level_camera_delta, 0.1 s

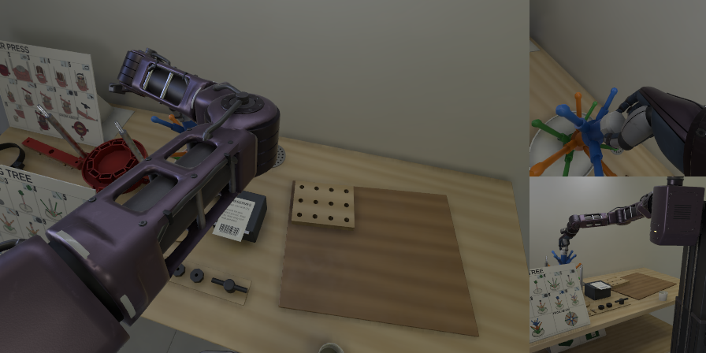R -218 479 526, 1 100 0, 22 0 98, 22, tips 12 16 105, 13 64 106, 6 38 53, -8 35 48, -18 34 44. Base. Camera 747, -4 83 56, 100 5 0

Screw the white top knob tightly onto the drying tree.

R501500499499450499503t500498500i500502500m500500501r500500500l500500500 B500500500
